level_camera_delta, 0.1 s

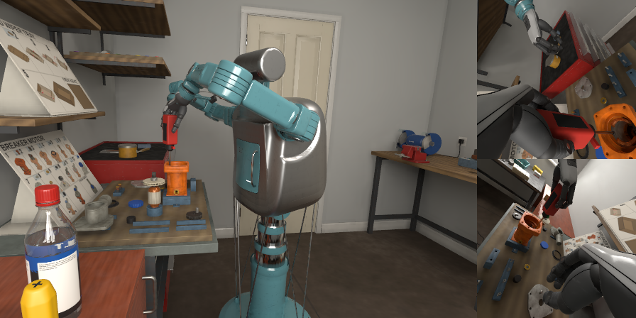R -311 126 1319, -1 100 0, -26 -1 -97, 14, tips 15 33 124, 24 61 126, 6 61 125. L -247 96 1045, -27 94 -22, 64 0 -76, 36, tips 15 -20 124, 21 -71 125, 3 -71 125. Base. Camera 392, 1 19 98, 100 -3 0

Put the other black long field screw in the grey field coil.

R499500500500500500501t500500500i500500500m500500500 L500506499500500499485t503473493i500518494m501507498 B500500500
